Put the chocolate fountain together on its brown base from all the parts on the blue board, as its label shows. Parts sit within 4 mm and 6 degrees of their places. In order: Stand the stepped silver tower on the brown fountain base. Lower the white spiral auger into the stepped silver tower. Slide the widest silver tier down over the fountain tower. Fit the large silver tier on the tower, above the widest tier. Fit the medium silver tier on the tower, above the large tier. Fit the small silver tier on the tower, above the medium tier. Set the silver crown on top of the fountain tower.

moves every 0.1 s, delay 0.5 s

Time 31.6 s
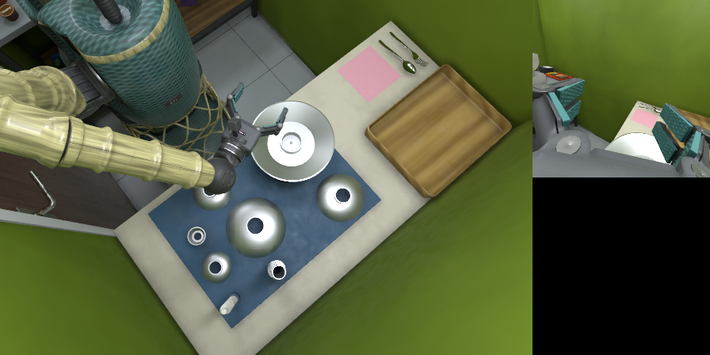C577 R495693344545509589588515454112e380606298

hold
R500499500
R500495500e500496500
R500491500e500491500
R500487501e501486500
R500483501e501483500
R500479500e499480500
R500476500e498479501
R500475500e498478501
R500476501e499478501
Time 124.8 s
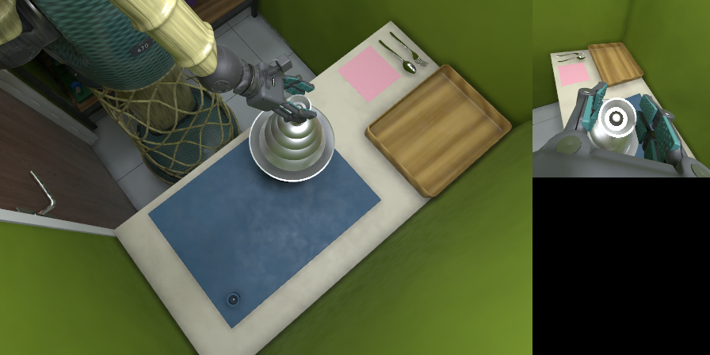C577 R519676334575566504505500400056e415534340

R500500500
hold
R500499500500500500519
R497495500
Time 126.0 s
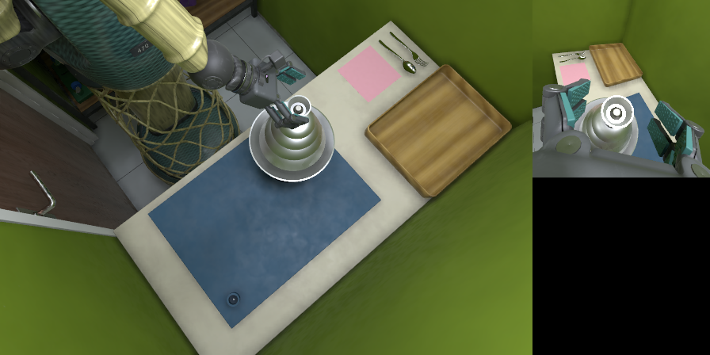C577 R514672334575566504505500400100e410531340

R484492499e477496497
R491496501e486498497
R496498501e492499499
R499499500e497499499
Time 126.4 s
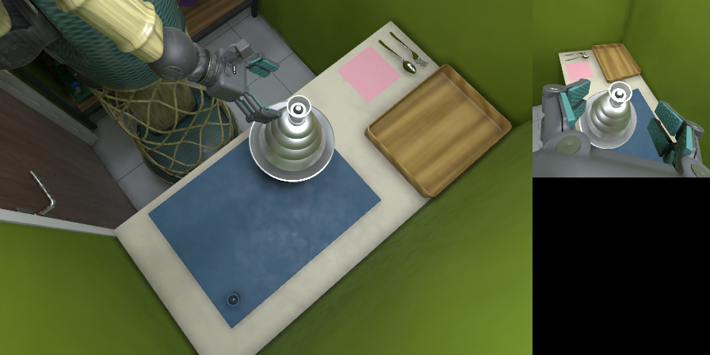C577 R498663333575566503505500400100e391525338

Re499500499
R500500500
hold
hold
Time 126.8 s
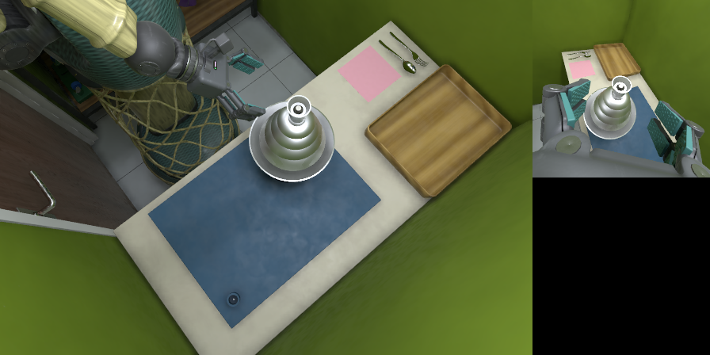C577 R491659333575566504505500400100e380522336

hold
hold
hold
hold
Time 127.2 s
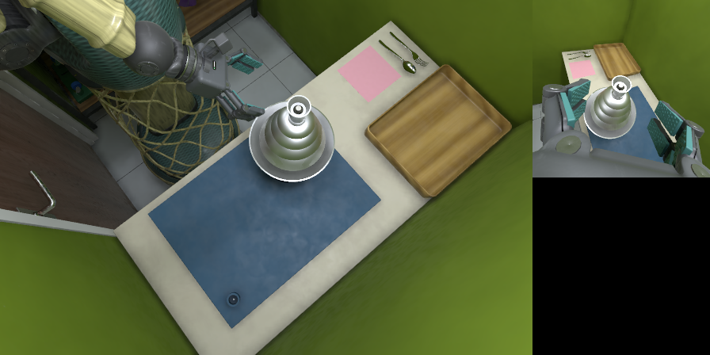C577 R491659333575566504505500400100e379522336

hold
hold
hold
hold
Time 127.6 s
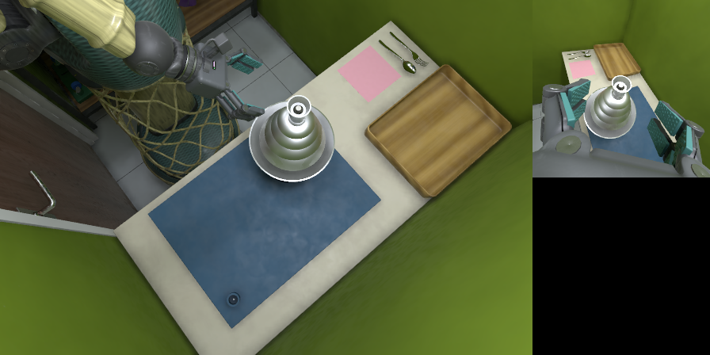C577 R491659333575566504505500400100e379522336

hold
hold
hold
hold
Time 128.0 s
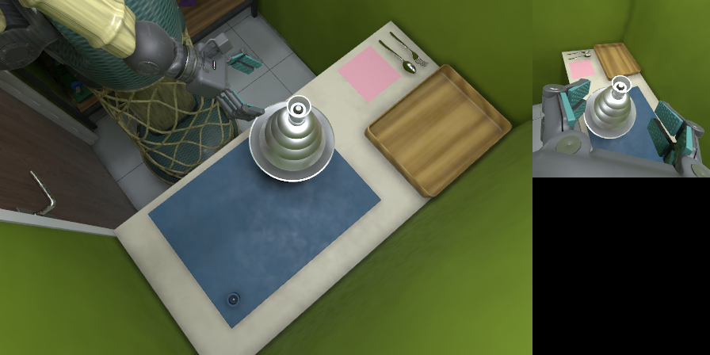C577 R491659333575566504505500400100e379522336

done
